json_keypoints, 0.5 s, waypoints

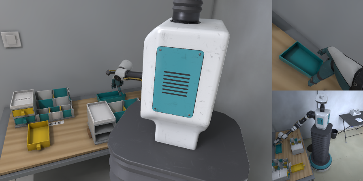R 421 -633 84, 0 1 -100, 69 -72 0, 96, tips 15 -12 123, 24 106 124, 6 107 125, -10 40 66, -22 39 60. Base. Camera -46 496 692, 25 -86 -44, -95 -30 3
{"arm": {"points": [420.9, -633.6, 204.2, 381.1, -590.8, 84.5, 461.2, -674.7, 84.0], "thumb": [14.7, -11.9, 123.1], "index": [24.0, 105.9, 124.3], "middle": [6.1, 106.8, 124.9], "ring": [-10.3, 39.9, 66.1], "little": [-21.6, 38.9, 60.3]}, "base": [0.0, 0.0, 0.000]}

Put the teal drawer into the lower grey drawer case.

{"arm": {"points": [422.5, -642.5, 190.5, 384.6, -598.6, 70.5, 459.4, -687.2, 70.5], "thumb": [14.8, -12.4, 122.4], "index": [24.0, 106.2, 124.4], "middle": [6.6, 106.9, 125.6], "ring": [-10.4, 40.0, 66.1], "little": [-21.4, 38.8, 60.5]}, "base": [0.0, -0.1, 0.000]}
